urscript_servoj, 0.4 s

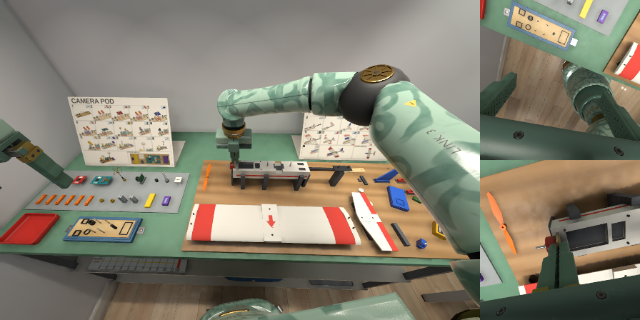R joints 107 9 -116 71 131 -84 91, 551 -49 148, 0 -1 -100, -17 -99 1, 2. L joints 138 74 -110 122 154 -126 93, 365 342 330, 0 0 -100, 0 -100 0, 110. Torso joints 327. Base. Head -8 46. Camera 150 -11 564, 69 -10 -72, -14 -99 0
servoj([1.8593, 0.1512, -2.0210, 1.2347, 2.2896, -1.4631, 1.5859]) # right
rq_move(251) # right
servoj([2.4140, 1.2911, -1.9117, 2.1348, 2.6944, -2.1947, 1.6219]) # left
rq_move(0) # left
set_torso([0.327])
set_base([0.000, 0.000, 0.0000])
set_head([-0.1382, 0.8054])

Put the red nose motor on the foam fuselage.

servoj([1.8254, 0.1450, -2.0262, 1.2194, 2.2573, -1.4371, 1.5753]) # right
rq_move(254) # right
set_base([0.000, 0.000, 0.0001])
